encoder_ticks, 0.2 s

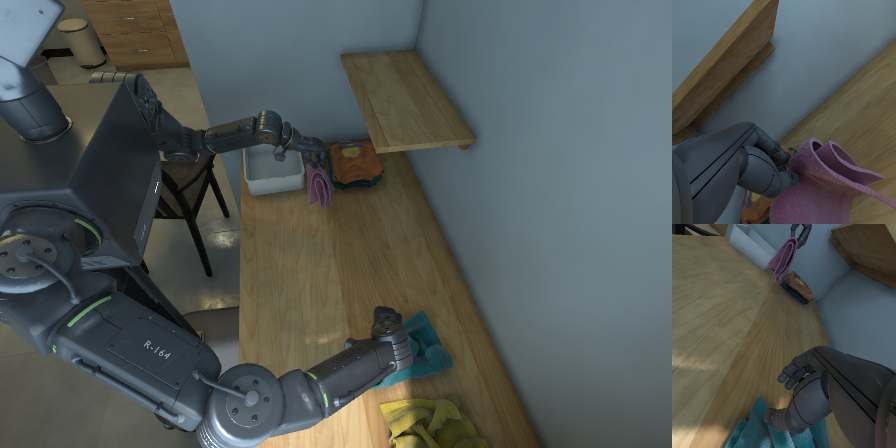R joints 66 37 -95 62 120 -44 -70, 569 -181 72, 0 0 -100, 28 96 0, 34, tips 13 16 104, 18 63 105, 3 63 105, -10 63 102, -23 64 92. L joints -7 34 3 123 19 -64 22, 479 316 175, 23 2 -97, -97 -7 -23, 2, tips 14 -30 105, 19 -46 107, 5 -44 106, -11 -38 102, -23 -40 92. Torso joints 812. Base. Camera 417 -461 864, 9 62 -78, 99 -13 2
2795,2468,972,2748,3416,1551,1247,34,13,16,104,18,63,105,3,63,105,-10,63,102,-23,64,92,1971,2439,2078,3450,2264,1314,2304,2,14,-30,105,19,-46,107,5,-44,106,-11,-38,102,-23,-40,92,812,0,0,2048

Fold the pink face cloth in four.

2795,2468,972,2748,3416,1551,1248,33,13,17,105,18,62,106,3,62,104,-10,63,102,-23,64,92,1959,2490,2130,3394,2355,1361,2264,0,18,-65,85,16,-22,95,4,-32,100,-10,-39,102,-23,-40,92,812,0,0,2048
